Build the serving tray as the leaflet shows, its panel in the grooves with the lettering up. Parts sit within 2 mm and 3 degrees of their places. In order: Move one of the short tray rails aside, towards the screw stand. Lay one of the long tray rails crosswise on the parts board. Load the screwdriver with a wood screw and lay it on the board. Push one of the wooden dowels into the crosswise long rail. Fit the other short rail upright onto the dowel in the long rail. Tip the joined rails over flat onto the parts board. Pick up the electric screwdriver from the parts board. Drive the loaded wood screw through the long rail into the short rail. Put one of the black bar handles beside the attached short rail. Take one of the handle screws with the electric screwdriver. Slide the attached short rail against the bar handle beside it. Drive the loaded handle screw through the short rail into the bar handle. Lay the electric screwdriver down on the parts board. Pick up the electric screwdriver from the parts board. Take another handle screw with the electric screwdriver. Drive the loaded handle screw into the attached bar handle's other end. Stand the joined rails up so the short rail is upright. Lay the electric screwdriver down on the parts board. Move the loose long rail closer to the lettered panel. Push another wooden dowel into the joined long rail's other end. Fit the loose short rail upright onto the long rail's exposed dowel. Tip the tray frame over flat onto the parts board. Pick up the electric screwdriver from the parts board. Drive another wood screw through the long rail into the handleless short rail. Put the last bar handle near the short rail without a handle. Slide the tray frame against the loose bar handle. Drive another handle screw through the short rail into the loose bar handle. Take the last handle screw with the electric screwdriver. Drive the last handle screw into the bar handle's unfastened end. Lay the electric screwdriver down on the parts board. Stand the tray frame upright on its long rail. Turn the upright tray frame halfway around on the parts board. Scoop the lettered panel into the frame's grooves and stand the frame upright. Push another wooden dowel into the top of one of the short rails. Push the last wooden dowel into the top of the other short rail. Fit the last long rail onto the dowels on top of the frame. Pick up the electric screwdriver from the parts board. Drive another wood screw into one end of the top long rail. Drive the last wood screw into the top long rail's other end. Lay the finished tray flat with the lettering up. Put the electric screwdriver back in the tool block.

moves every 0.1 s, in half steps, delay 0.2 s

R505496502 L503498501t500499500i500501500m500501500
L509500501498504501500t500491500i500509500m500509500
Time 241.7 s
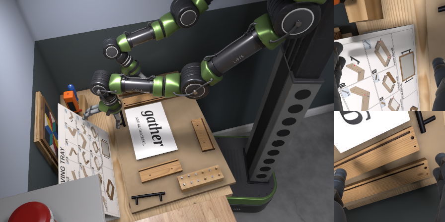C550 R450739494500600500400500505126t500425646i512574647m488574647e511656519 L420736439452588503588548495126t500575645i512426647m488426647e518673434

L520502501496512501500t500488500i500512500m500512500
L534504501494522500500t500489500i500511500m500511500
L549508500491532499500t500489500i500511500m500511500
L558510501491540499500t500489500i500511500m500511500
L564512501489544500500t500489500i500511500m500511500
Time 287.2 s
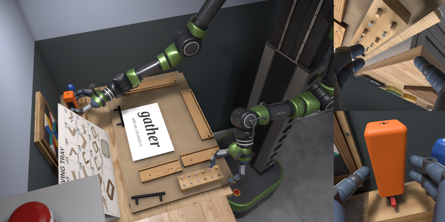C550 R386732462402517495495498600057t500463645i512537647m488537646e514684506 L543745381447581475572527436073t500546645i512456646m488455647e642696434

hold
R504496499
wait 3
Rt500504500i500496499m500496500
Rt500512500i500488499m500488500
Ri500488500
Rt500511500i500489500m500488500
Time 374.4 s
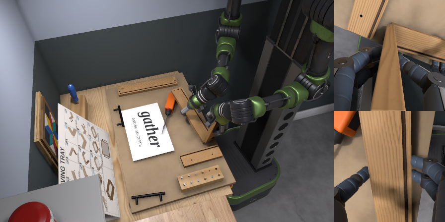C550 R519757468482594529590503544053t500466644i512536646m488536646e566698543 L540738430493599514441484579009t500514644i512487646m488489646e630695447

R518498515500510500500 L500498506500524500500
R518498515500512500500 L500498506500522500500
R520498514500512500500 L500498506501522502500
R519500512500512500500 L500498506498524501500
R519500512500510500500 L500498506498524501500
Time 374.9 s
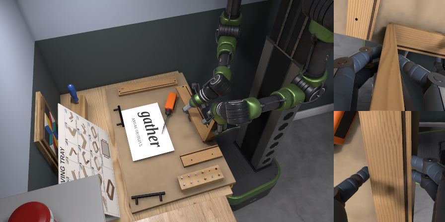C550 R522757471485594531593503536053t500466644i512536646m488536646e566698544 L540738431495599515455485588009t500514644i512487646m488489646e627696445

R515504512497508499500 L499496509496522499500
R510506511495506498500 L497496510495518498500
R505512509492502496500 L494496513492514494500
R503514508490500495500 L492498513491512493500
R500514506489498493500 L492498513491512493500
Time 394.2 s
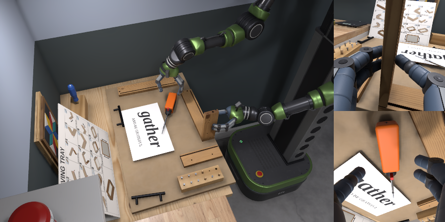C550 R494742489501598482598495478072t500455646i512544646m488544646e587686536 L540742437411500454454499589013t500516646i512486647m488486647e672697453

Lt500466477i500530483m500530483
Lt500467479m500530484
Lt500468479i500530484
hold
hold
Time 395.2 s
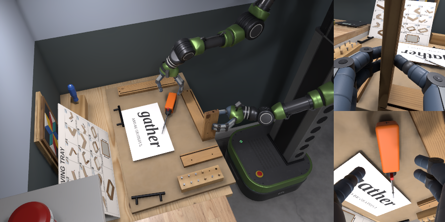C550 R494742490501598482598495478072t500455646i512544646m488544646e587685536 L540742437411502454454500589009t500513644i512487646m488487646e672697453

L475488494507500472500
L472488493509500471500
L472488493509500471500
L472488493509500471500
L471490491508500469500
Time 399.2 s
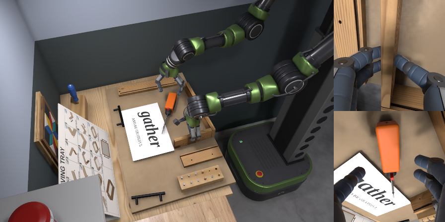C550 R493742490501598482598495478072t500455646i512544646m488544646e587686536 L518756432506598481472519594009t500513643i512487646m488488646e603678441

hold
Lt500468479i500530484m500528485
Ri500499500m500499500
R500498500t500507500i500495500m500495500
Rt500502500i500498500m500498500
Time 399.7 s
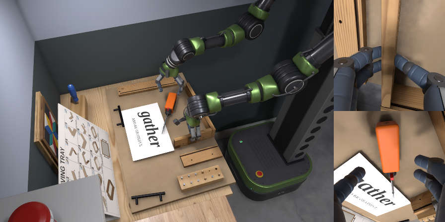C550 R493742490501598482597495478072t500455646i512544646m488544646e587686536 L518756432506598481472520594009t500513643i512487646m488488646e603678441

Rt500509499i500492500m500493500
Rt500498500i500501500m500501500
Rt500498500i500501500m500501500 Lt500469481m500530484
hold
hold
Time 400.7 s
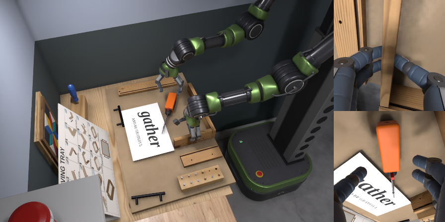C550 R493742489501598482598495478067t500457645i512542646m488542646e587686536 L518756432506598481472520594009t500513643i512487646m488487646e603678441

R503552490497500499500t500503500i500497500m500497500
R502564489t500511498i500491499m500491499
R504566488t500498500i500499500m500499500
R505562490
R506550492t500496501i500502501m500502501
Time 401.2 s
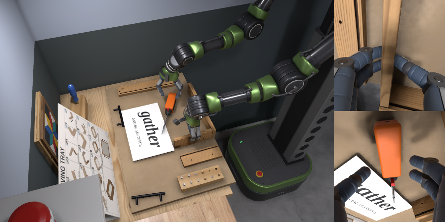C550 R493752487502598481597494478051t500466644i512535646m488535646e585684534 L518756432506598481472520594009t500513643i512487646m488487646e603678441

R504538494m500502500
R503522497i500501500
hold
hold
R503500501
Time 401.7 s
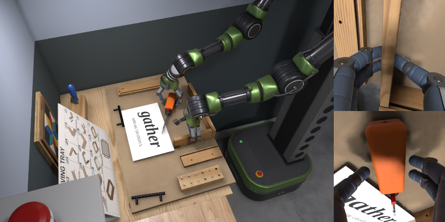C550 R494760486502598481597494478058t500462645i512537647m488537646e584683533 L518756432506598481472520594009t500513643i512487646m488487646e603678441

hold
hold
hold
Lm500531482
hold
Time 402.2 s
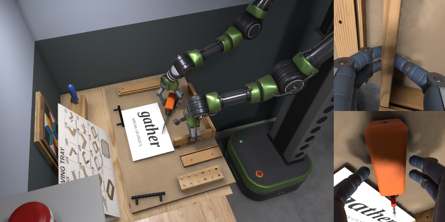C550 R494761486502598481597494478058t500462645i512537646m488537646e584683533 L518756432506598481472520594009t500513643i512487646m488487646e603678441

Rt500502500i500498500m500498500
Rt500510500i500490500m500490500
Rt500512500i500488500m500488500
Rt500512500i500488500m500488500
Rt500502500i500498500m500498500
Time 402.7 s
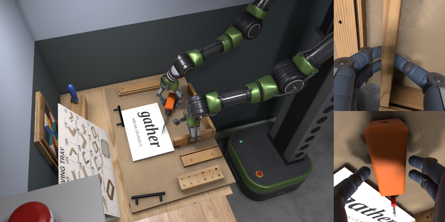C550 R494761486502598481597494478044t500469646i512530647m488530647e584683533 L518756431506598481472519594009t500513643i512487646m488487646e603678441

Rt500513495i500490497m500490497
Rt500527488i500478493m500479493
Rt500537480i500470488m500470488
Rt500535482
Rt500535483i500468488m500468488
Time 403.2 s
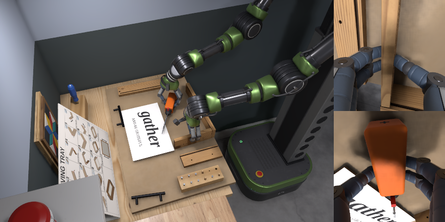C550 R494761486502598481597494478036t500474644i512527646m488527646e584683533 L518756431506598481472519594009t500513643i512487647m488487646e603678441

Ri500468487
hold
hold
hold
hold
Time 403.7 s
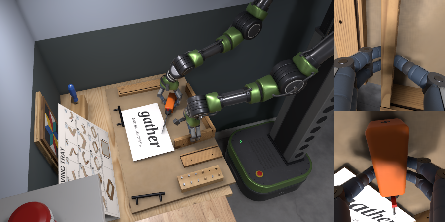C550 R494761486502598481597494478035t500475644i512527646m488527646e584683533 L518756432506598481472520594009t500513643i512487647m488488646e603678441

R503494501
Lt500470482i500531483
hold
hold
L503498501
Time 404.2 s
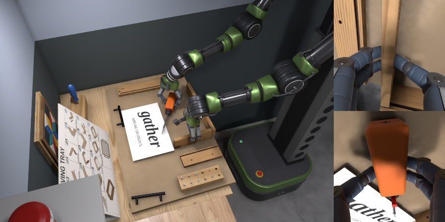C550 R494761486502598481597494478035t500475644i512527646m488527646e584683533 L518756432506598481472519594009t500513643i512487647m488487646e603678441

L504504501
L504510501
L504514501
L504516501
L504516501
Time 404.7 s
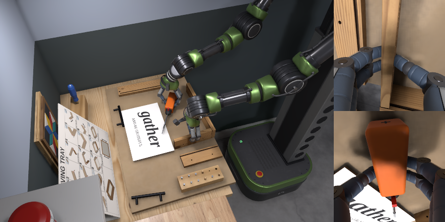C550 R494760486502598481597494478035t500475644i512527646m488527646e584683533 L518757431505598481472519594009t500513643i512487647m488487646e603678441

hold
R498498501
Lt500469481i500530484m500529485
hold
L506512498
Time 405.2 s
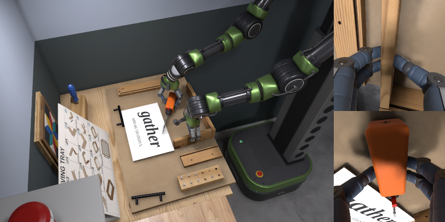C550 R494760486502598481597494478035t500475644i512527646m488527646e583683533 L518757431505598481472520594008t500512642i512486647m488487646e602677441

hold
hold
L507514495
hold
hold
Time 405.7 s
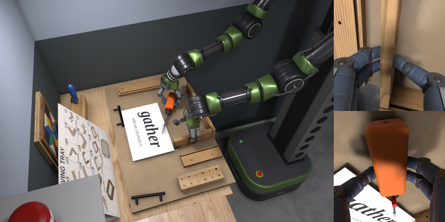C550 R494760486502598481597494478035t500475644i512527646m488527646e583683533 L518757431505598481472520594008t500512642i512486647m488487646e602677441

L506512498
hold
L506512498
hold
hold
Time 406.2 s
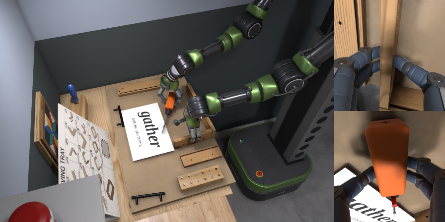C550 R494760486502598481597494478035t500475644i512527646m488527646e583683533 L518757431505598481472519594008t500512642i512486647m488487646e602677441

Rt500534484m500468487
hold
L506514498
hold
hold
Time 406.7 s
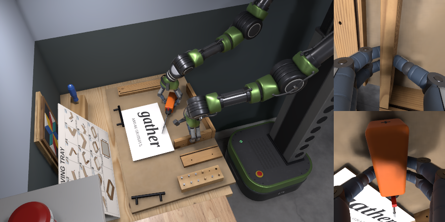C550 R494760486502598481597494478035t500475644i512527646m488527646e583683533 L518757431505598481472519594008t500512642i512486647m488487646e602677441

hold
hold
hold
hold
hold
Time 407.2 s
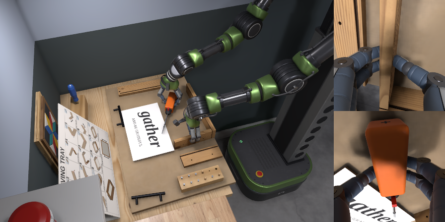C550 R494760486502598481597494478035t500475644i512527646m488527646e583683533 L518757431505598481472519594008t500511642i512485647m488487647e602677441

hold
hold
hold
hold
R502474499
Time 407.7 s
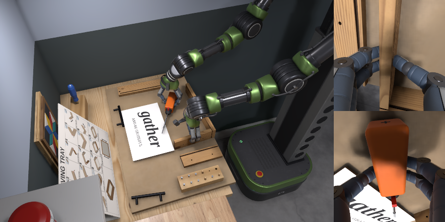C550 R494760486502598481597494478035t500475644i512527646m488527646e584683533 L518757431505598481472519594008t500511642i512486647m488486647e602677441

R504448501
R513418508496504499500
R531402516490508497500
R559404528481518494500
R587416537475526490500
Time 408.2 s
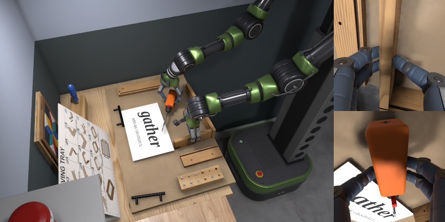C550 R495752487502598480597494477035t500475644i512527646m488527646e588686535 L518757431505598481472519594008t500511642i512486647m488486647e602677441

R612436539472532487500
R625450534476534485500
R634468524479534484500t500533485i500467486
R639480514483534483500
R640492505485534482500 L508514497
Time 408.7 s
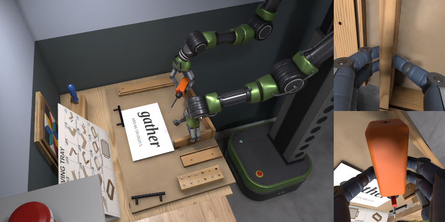C550 R514737494502593464590483461035t500475644i512527646m488527646e607695546 L518757431505598481472520594008t500511642i512485647m488486647e602677441

R642500498490534483500
R642508492491534482500
R640514486492532484500
R637522481492532484500
R637526472494532483500
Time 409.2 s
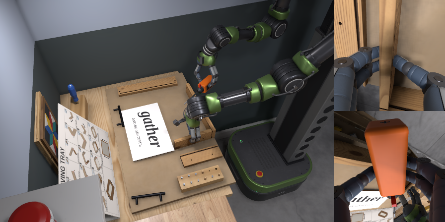C550 R542736494503589455576469443035t500475644i512527646m488527646e627698556 L518757431505598481472519594008t500511642i512486647m488486647e602677441

R632532466493532481500
R629536458493532481500
R624544449491530482500 L506516500
R616548439490530483500
R607556430490528483500
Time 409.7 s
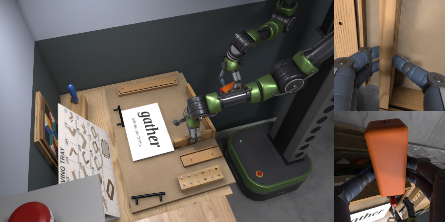C550 R570742488502587450557458429035t500475644i512527646m488527646e637697567 L518757431505598481472519594008t500511642i512486647m488486647e602677441

R596558419487526481500
R584564408485524482500
R569564401483522483500
R549560404484518485500
R527550414486514486500
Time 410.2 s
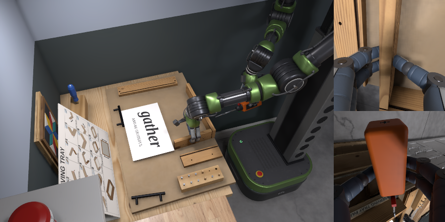C550 R590754472501582443537447424035t500474644i512527646m488527646e633698567 L518757431505598481472520594008t500511642i512485647m488486647e602677441

R498532435490510491500
R478516457
R476504479497502497500
hold
hold
